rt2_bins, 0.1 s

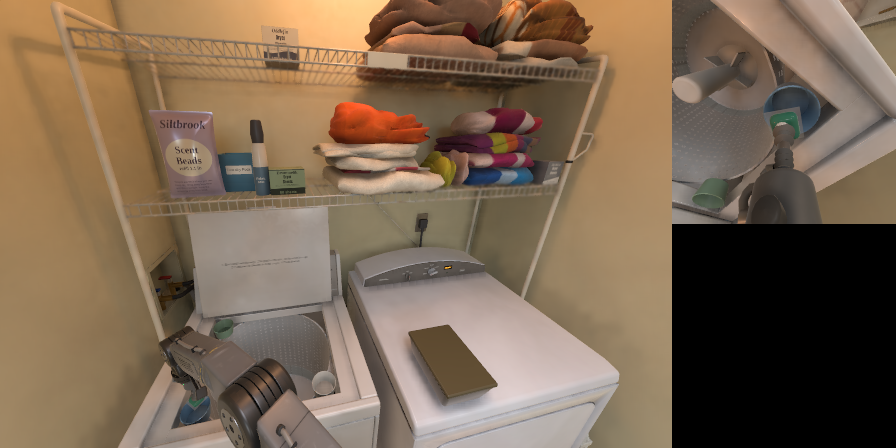R 542 444 32, 0 0 -100, -79 62 0, 0. Base. Camera 31 134 730, 92 -19 -35, -20 -98 0

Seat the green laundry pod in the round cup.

0 127 129 128 128 128 128 255 128 128 128
